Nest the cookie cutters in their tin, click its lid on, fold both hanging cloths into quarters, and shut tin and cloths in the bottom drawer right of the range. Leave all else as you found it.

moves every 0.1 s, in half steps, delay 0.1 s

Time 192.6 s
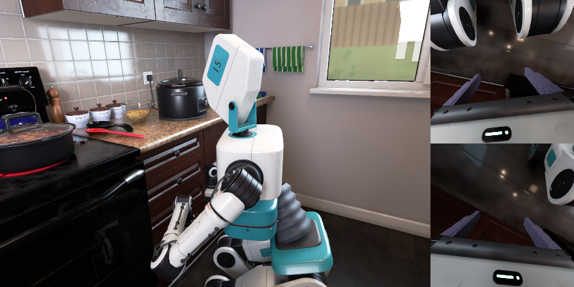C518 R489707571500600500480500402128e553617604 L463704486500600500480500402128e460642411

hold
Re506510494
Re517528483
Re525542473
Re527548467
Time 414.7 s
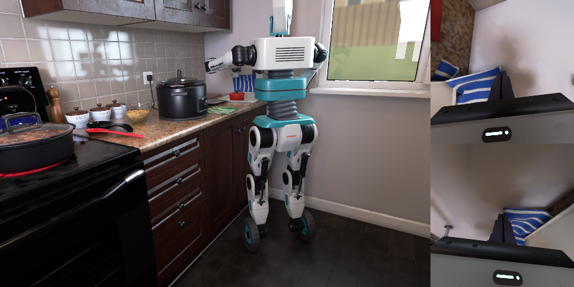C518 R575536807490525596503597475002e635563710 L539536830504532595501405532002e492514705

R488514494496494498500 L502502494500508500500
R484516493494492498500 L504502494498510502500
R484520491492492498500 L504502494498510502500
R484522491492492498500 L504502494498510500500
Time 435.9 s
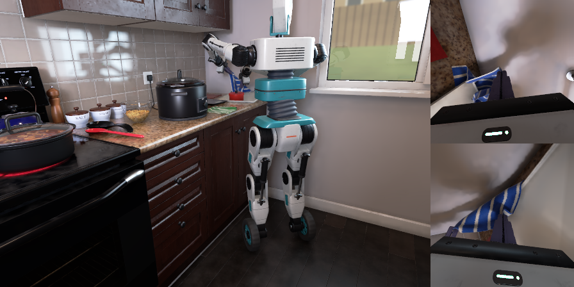C518 R549559801487562577511578439002e628537732 L530532823550548572527412539002e492478702

R504492496502500500500 L500492500
hold
hold
hold
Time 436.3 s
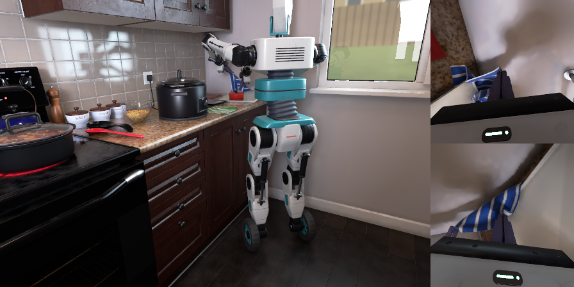C518 R550558800487562578511579439002e629537733 L531531823550548572527412539002e491477702

L500498500
hold
L500500500
R496502500 L500504498
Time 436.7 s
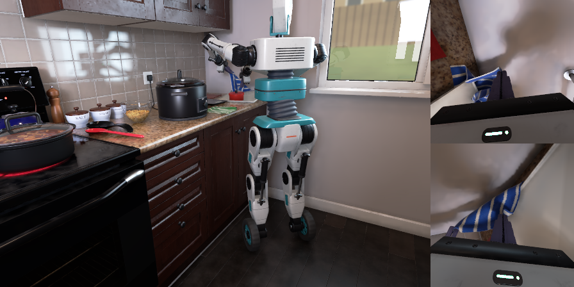C518 R550558800487562578511579439002e629537733 L531531823550548572527412539002e491477702

R494506500498498500500 L500508496
R492510500 L500510494502498500500e486510493
R492512498498496502500 L502514492e484512493
R488512498 L500518492500498500500e488510496
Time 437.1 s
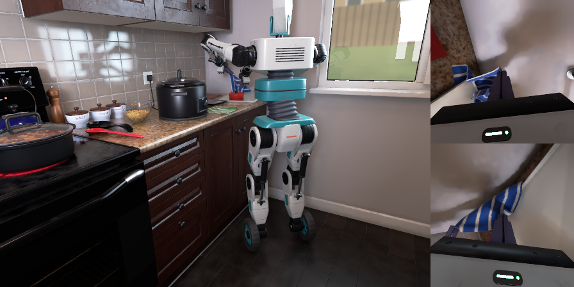C518 R549560800486562577511578439002e628538733 L531533822549547573526412539002e490478701

R488514498498496500500 L502516492500498500500
R488514498498494500500 L502518490
R490514498498494500500 L500516488502498500500
R490514500496496500500 L500516488
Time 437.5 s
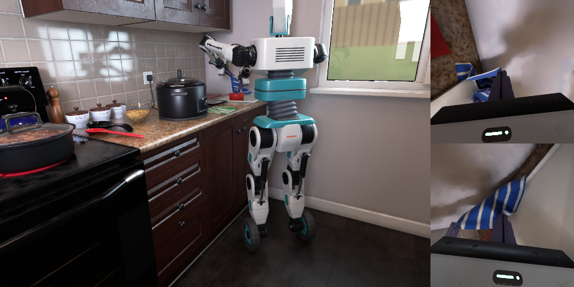C518 R546563800483563575514577438002e628538732 L531537820548547574526412539002e487480700

R488512498496496500500 L501516486
R488510500498496500500 L499512482498500500500
R490512500498494500500 L499508480
R490510498496494500500 L501506478
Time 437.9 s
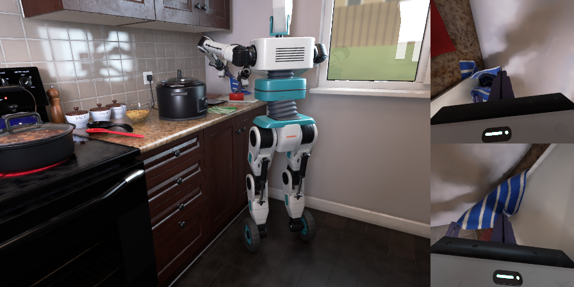C518 R544565800481565573516576437002e627538731 L531539816548547575525412539002e484481698

R490510500496496500500 L499504480
R490510500496496498500 L499504480
R490510500496494498500 L499504478
R488508498498494500500 L499504478
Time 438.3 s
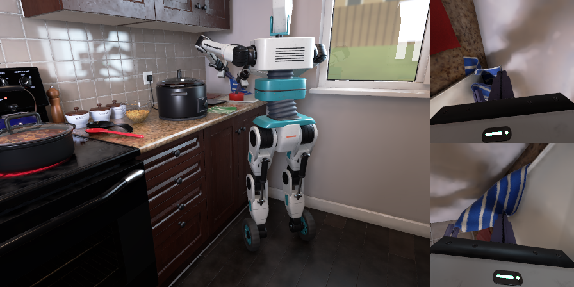C518 R541568800478568570520573435002e626538731 L531541811548547574525412539002e480480694

R490508498498496500500 L499504480
R490508500496496500500 L501504482
R492506500496496500500 L501502486
R496506500 L498502490
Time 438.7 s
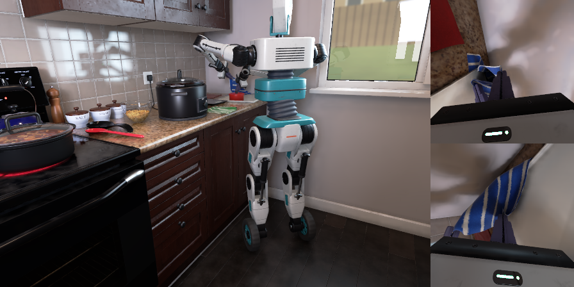C518 R539570799477569568522572434002e625538731 L531541807548547574525412539002e478480692

R496504500500498500500 L500502492
L500500496
hold
hold
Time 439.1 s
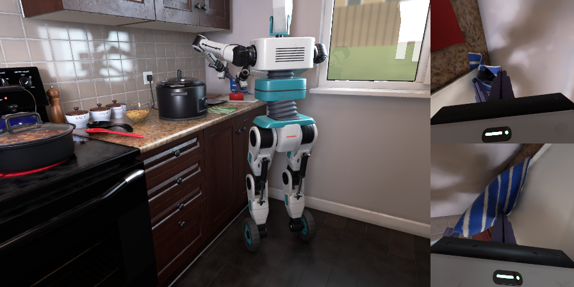C518 R539570799476569568523572434002e625538731 L531541806548547574525412539002e477480690

hold
hold
hold
L502500498
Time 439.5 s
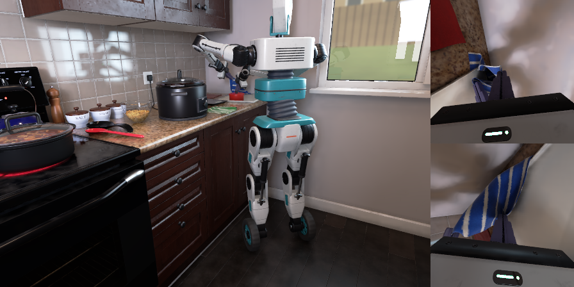C518 R539570799476569568523572434002e625538731 L531541806548547574525412539002e477480690

hold
hold
hold
hold
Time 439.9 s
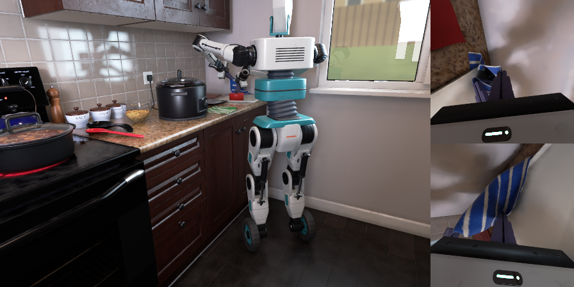C518 R539570799476569568523572434002e625538731 L531541806548547574525412539002e477479690

R500506500
R500512500
R500514500
R500514500
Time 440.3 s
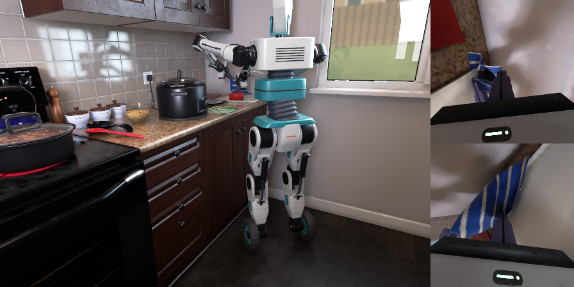C518 R539572799476569568523572435002e625538731 L531541806548547574525412539002e477479690

R500514500
R500514500
R500514500
R500516500
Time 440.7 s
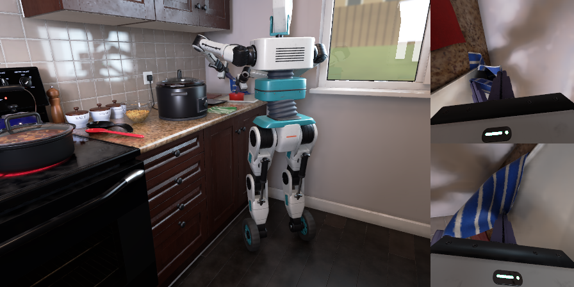C518 R539574799476569568522573435002e625539730 L531541806548547574525412539002e477479690

R500522500
R500528500
R500532500
R502536500
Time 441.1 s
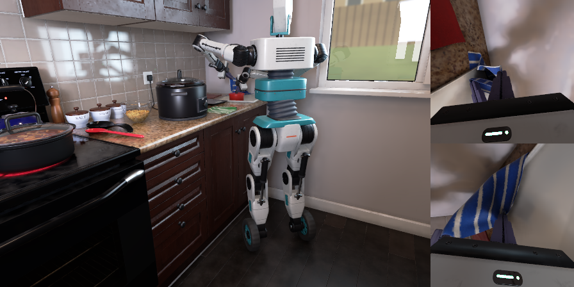C518 R539574799475567570522574437002e625540730 L531541805548547574525412539002e477479690

R502538500
R502540500492500498500
hold
hold
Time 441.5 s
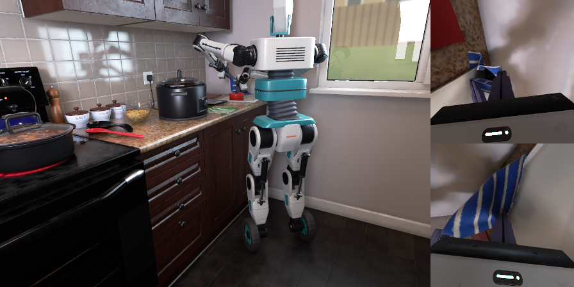C518 R539574799475567570522575437002e626540730 L531541805548547574525412539002e477479690

hold
L496502504
L496498504
L496496504
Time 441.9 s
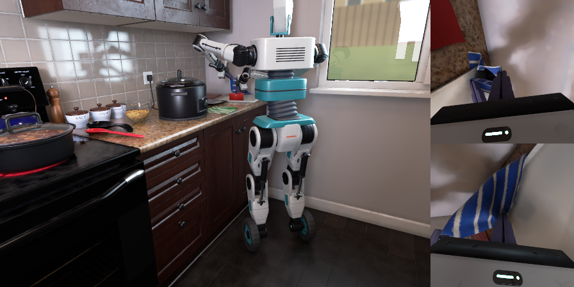C518 R539574799475567570522574437002e626540730 L531540805548547574525412539002e477479690

L498496502
L498496502
L496498504
L496498504
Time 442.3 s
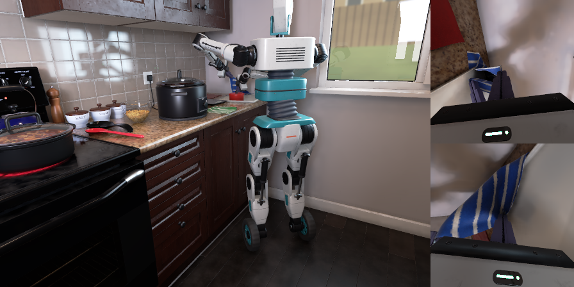C518 R539574799475567570522574437002e626540730 L531539805548547574525412539002e477478689

hold
L496500504
L498500504
L498500504
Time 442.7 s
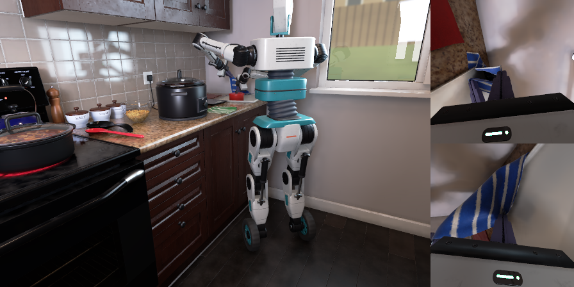C518 R539574799475567570522574437002e626540730 L530538804548547574526412539002e477477689

L498500504
L496498504
L496498502
L498498502
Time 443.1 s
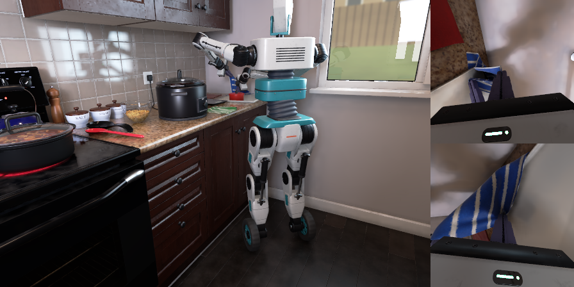C518 R539574799475567570522574437002e626540730 L530537804548547574526412539002e477476689

L498498504
L498498504
L496498504
L496498504
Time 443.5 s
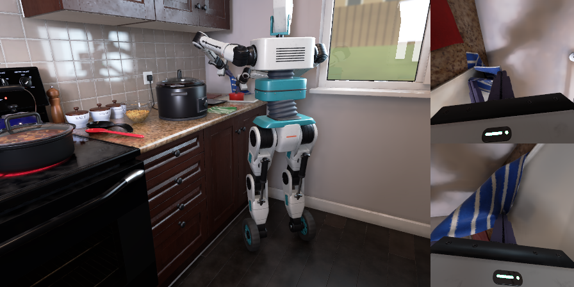C518 R538574799475567570522575437002e626540730 L530536804548547574526412539002e477475688

L496498504
L498496504
L498496502
L496494502
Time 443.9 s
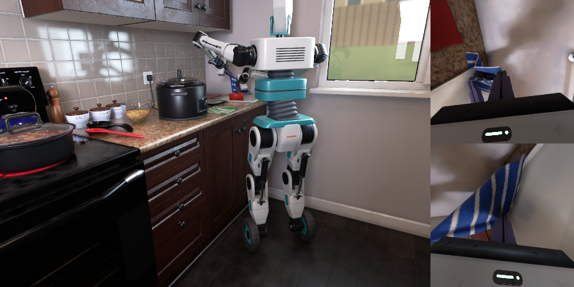C518 R538574799475567570522575437002e626540730 L530536804548547574526412540002e477474688

hold
L496494504
L498492502
L498492502
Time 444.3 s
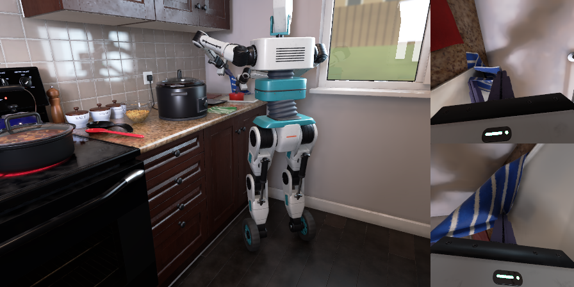C518 R538574800475566570522575437002e626540730 L530535804547548574526412540002e478474688

L498490502
L496490502
L496490502
hold
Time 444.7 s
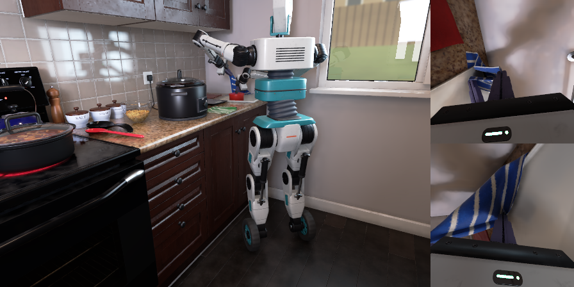C518 R538574800474566570522575437002e626540730 L530535804547548574526412540002e478473688

L498490502502498498500
hold
L498502502500500500500
L498502504500500498500
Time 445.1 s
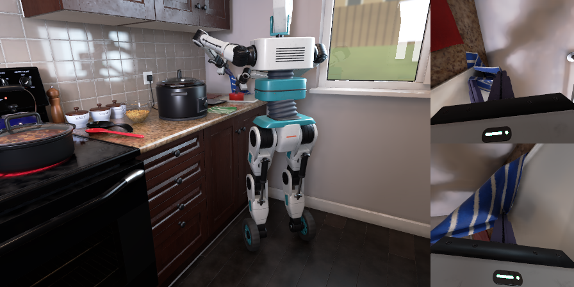C518 R538574800474566570522575438002e626540730 L530535804546548574527412540002e478472688

hold
hold
hold
hold
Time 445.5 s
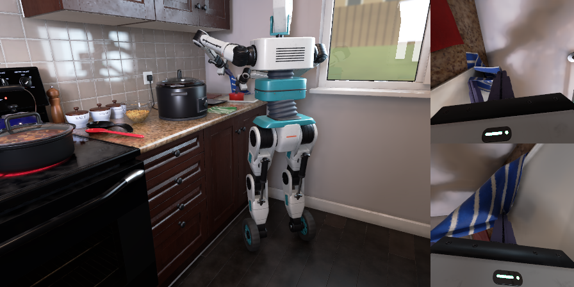C518 R538574800474566570522575438002e626540730 L530535804547548574526412540002e478473688

R506534496 L498502502502500496500
R506526496488500494500 L498508504
R506512496486500493500 L498516504
R508498494488502496514 L498522504
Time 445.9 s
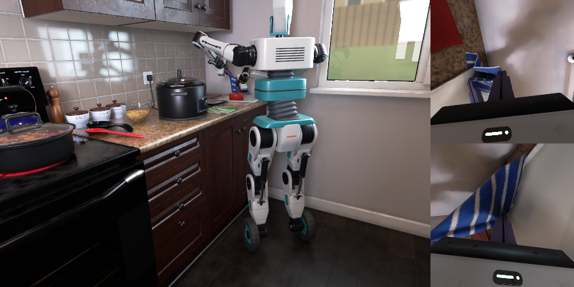C518 R538574800475569568523572435002e625539730 L529536805547546575525411539002e477476688

R508484490492500496500 L500526502500500498500
R509472486494498496500 L500524502
R511474480496496498500 L500520502
R513478474498492500500 L500516502
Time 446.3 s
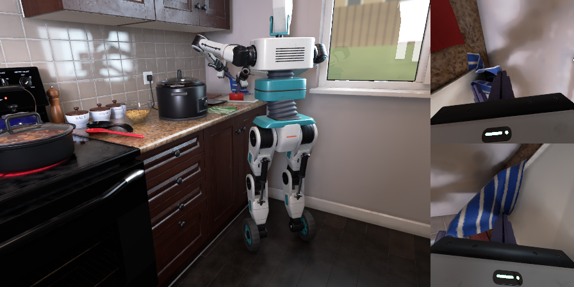C518 R540570797476572565525569432006e625538731 L529540806548546575524411539002e476479689

R515482473500492500500
R515484475500492500500
R515492483498490498500
R516496493496490498500 L500502500
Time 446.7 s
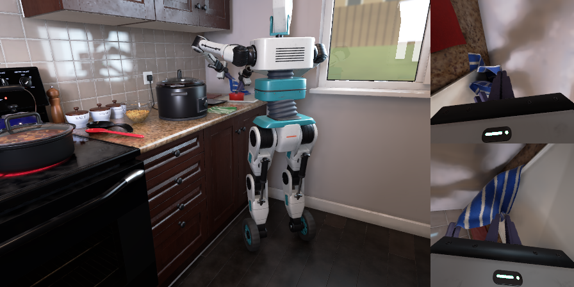C518 R543566791472573563530569434016e631539732 L529541806548546575524411539002e476481690

R516498499496490498500 L496504506500498500500
R514500501496490498500 L490504510500496500500
R510500500498492500500 L483504515500494500500
R506500502498494500500 L479506521500490500500
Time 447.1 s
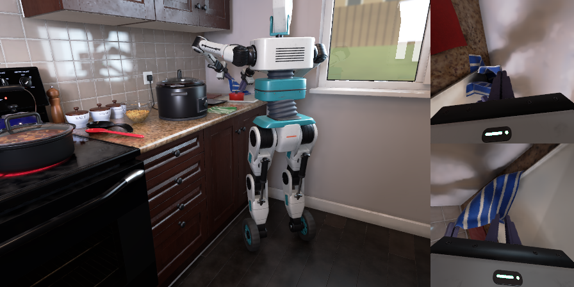C518 R547566791468575559536567435016e637540734 L527542808546546576523411540002e477481690

L475506525500488500500
L473506527500488500500
L473506527500488500500
L473508527500488500500
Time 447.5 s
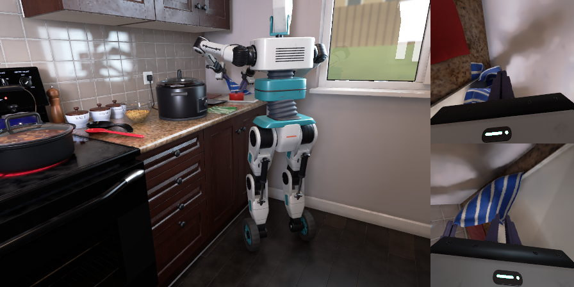C518 R547566791468575557537566435016e638539734 L522543814539546580519411541002e479482693

L475510525500488500500
L479510521502488500500
L483512517504488500500
L485516515504488500500
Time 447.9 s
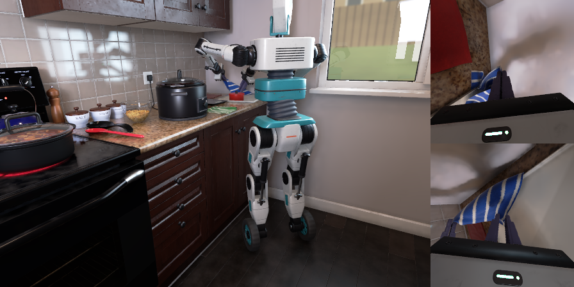C518 R547566791468575558537566435016e637539734 L517546819532545584515410542002e480485695

L485516515504488498500
L485516513504488498500
L485516513504488498500
L485516515504488498500
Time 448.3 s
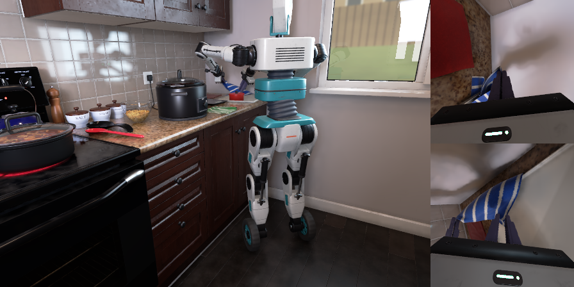C518 R547566791468575558537566435016e637539734 L514549822525542587511409541002e480489696

L485514513504488500500
L488512510502490500500
L492510508502492498500
L496506506
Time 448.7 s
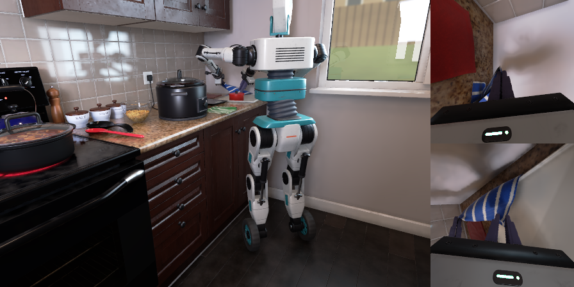C518 R547566791468575558537566435016e637539734 L511552825518540590507408539002e481495698

L498502504502498500500
hold
L498500500
hold
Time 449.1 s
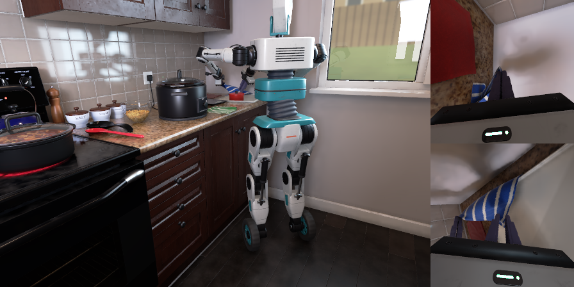C518 R547566791468575558537566435016e637539734 L511553825517539590507408538002e481496698

hold
hold
R520506499500500500484
R540512500
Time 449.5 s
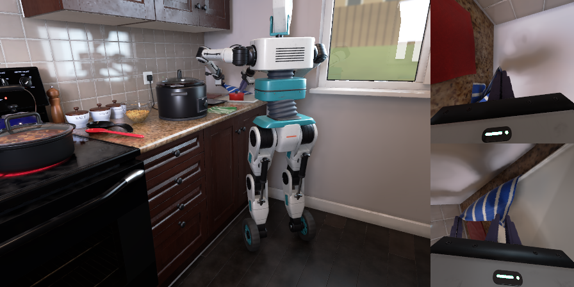C518 R549566791468575558537566435016e639540734 L511553825517539590507408538002e481496698

R546514500
R540518500
R532528503
R526534505
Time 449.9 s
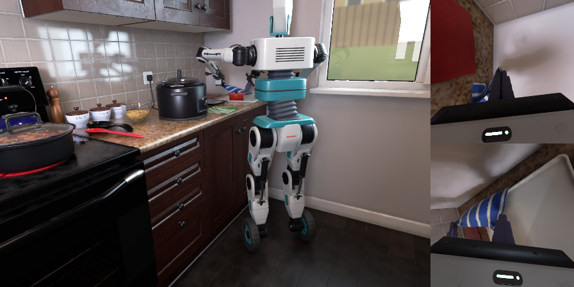C518 R558571791467575558537566435000e648544732 L511553825517539590507408538002e481496698

R516522503
R504508500
hold
hold
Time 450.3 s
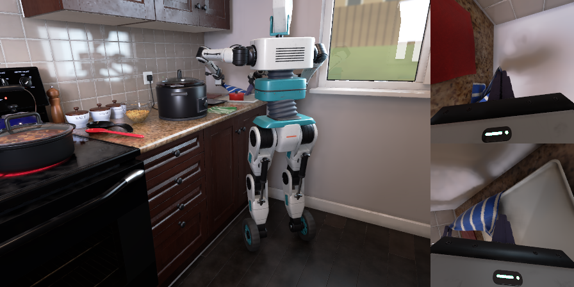C518 R560574791467575557537566435000e650545732 L511553825517539590507408538002e481496698

R500500500
R500504500
R500510500
R500514500
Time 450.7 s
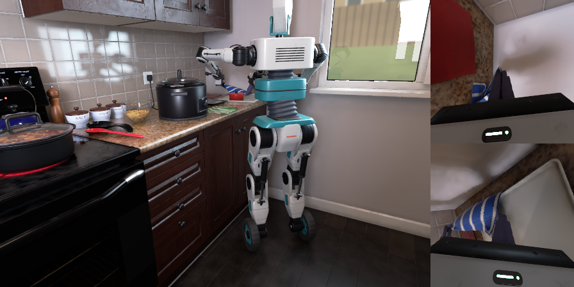C518 R560575791467575557537566435000e650545731 L511553825517539590507408538002e481496698

R500514500
R500522500
R500526500
hold
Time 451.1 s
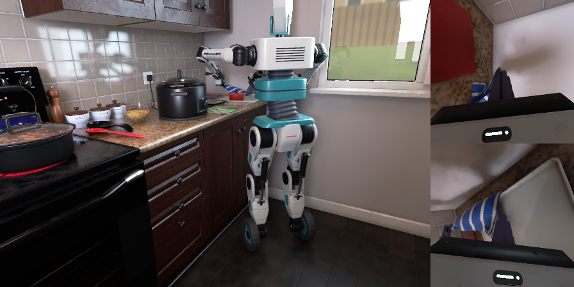C518 R560575791467574559537568436000e651546731 L511552825517539591507408538002e481496698

R502528500
hold
hold
hold
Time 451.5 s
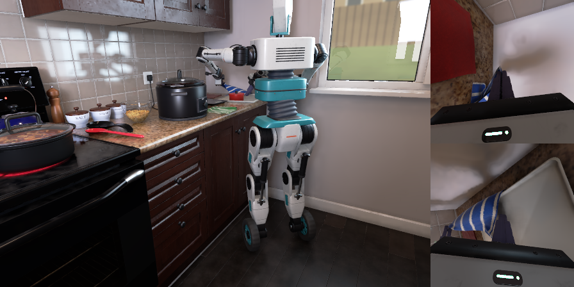C518 R560575791467573559536568436000e651546731 L511552825517539591507408538002e481496698

R502532500 L496502506
R502536500 L494500508
R502540500 L494500508
R502542500 L492500510
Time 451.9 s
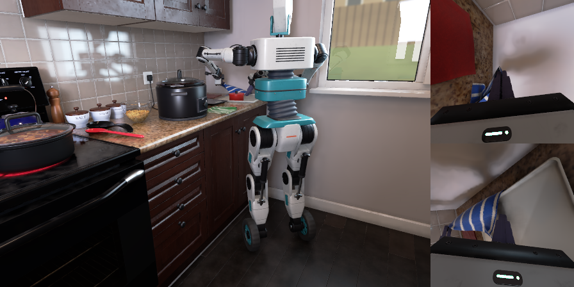C518 R560575791466573560536568437000e651546731 L511552825517539591507408538002e481496698

R502544500 L490500510
R502546500 L490498512
R502548500 L488498512
L486500511
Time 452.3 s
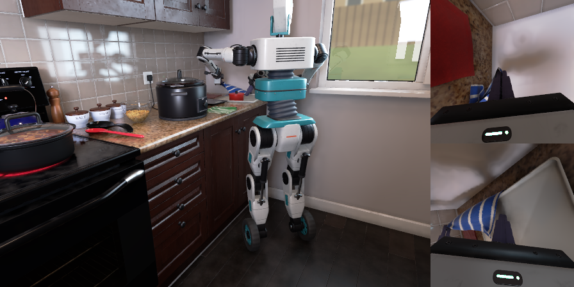C518 R559575792466572560536569437000e651546730 L510551826518539590507408539002e482495699

R504550498 L485498513
R504552498 L483498513
L481496513
L479494515
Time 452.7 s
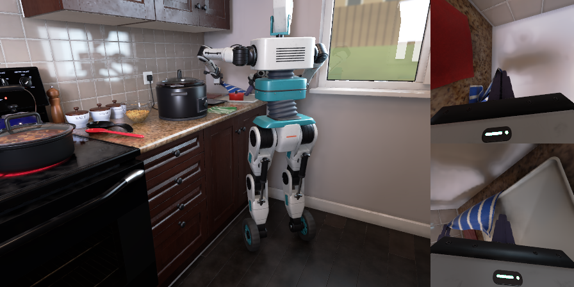C518 R559575792465572561536570438000e651547730 L509551827519540590507408539002e483495699

L479492517
L481494515
L479492515
L477490515
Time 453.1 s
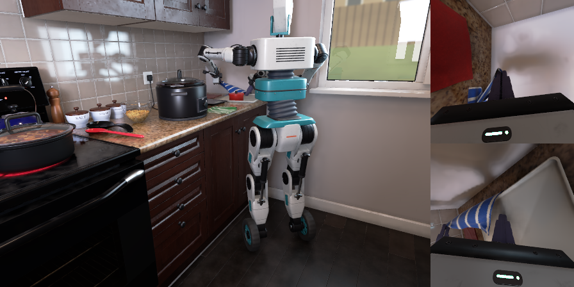C518 R559575792465571561536570438000e651547730 L507550829519540590507408540002e484495700

L475490515
L498506504500500500500
hold
hold
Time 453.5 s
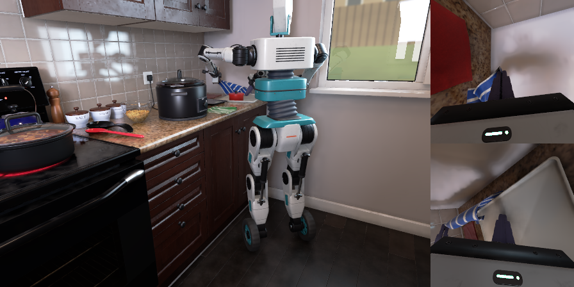C518 R559575792465571561536570438000e651547730 L507550829519540590507408539002e484495700

hold
hold
hold
hold
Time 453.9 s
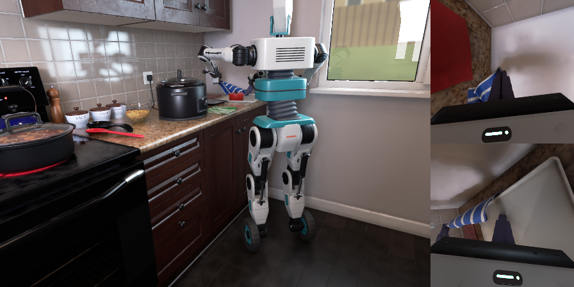C518 R559575792465571561536570438000e651547730 L507550829520540590507408539002e484495700

hold
hold
hold
hold
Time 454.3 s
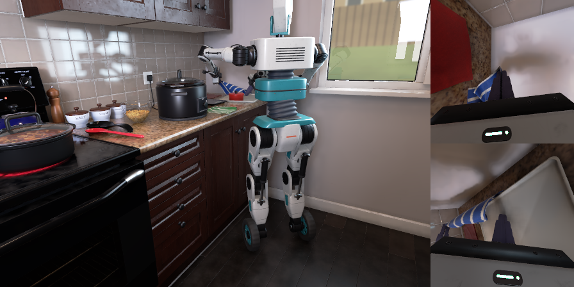C518 R559575792465571561536570438000e651547730 L507550829520540590507408539002e484495700

hold
R510548496
R510546494
R510542494
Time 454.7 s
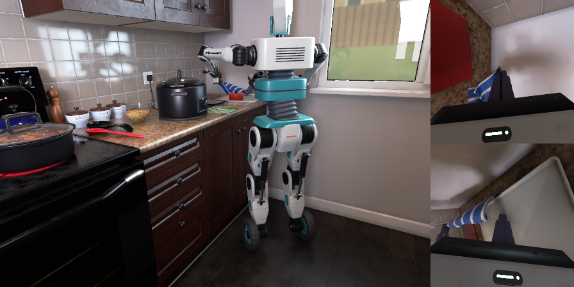C518 R559575792465571561536570438000e651547730 L507550829520540589507408540002e484495700

R510540494
R510538494
hold
hold
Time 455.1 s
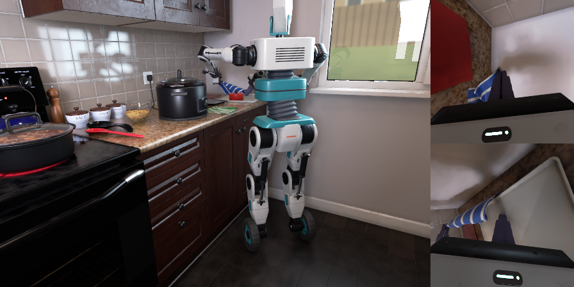C518 R559575792465572560536570438000e651546730 L507550829520540589507408540002e484495700

L500502504
L498500508500498500500
L496500512
L495500514500498500500
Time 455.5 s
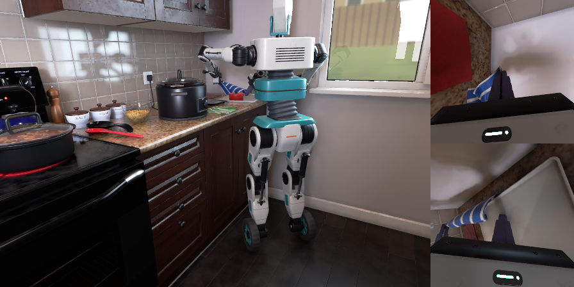C518 R559575792465572560536570438000e651546730 L507550830519540590507408540002e485495701

L496500512500496500500
L494498512
L493496514
L495498516502496500500
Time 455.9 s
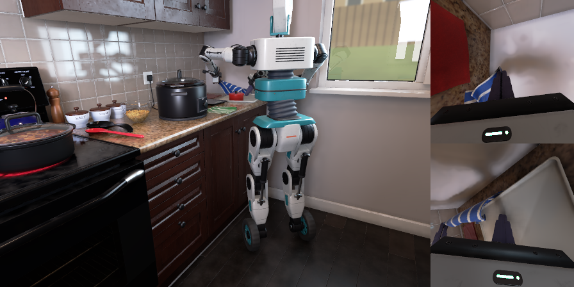C518 R559575792465572560536570438000e651546730 L506549832518540590506408540002e486494702

L493498514
L493498514
L491498514500496502500
L491498514
